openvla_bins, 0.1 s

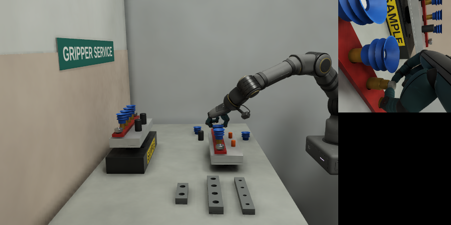R 182 58 1241, 9 74 67, -99 -1 14, 5, tips 15 25 91, 15 49 92, 5 37 57. Base. Camera 413, -3 -98 -20

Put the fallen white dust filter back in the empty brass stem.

128 128 128 128 128 128 28 128 127 128 128 129 128 128 128 128 128 128 128
